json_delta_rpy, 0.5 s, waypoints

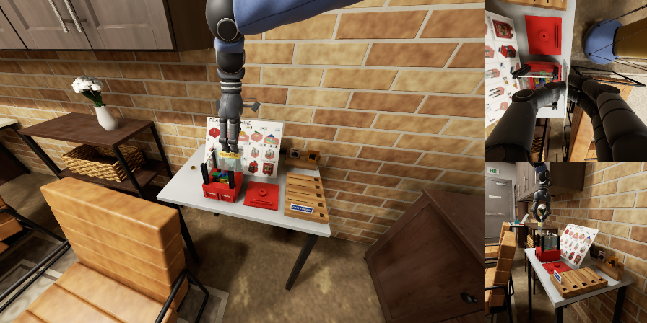R 613 66 288, -8 1 -100, -98 16 8, 0, tips 0 -10 176, 15 10 178, -15 10 178. Base. Head 4 37. Camera 135 -5 586, 80 6 -60, 7 -100 -1

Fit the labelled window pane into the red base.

{"arm": {"position": {"x": 34.3, "y": 58.9, "z": 3.7}, "rotation": {"roll": 0.0, "pitch": -0.1, "yaw": 0.5}, "thumb": {"thumb_x": 0.0, "thumb_y": 19.8, "thumb_z": -10.2}, "index": {"index_x": 0.0, "index_y": -16.1, "index_z": -7.6}, "middle": {"middle_x": 0.0, "middle_y": -15.5, "middle_z": -6.7}}, "base": {"forward": 0.0, "left": -0.1, "turn_left": 0.0}}
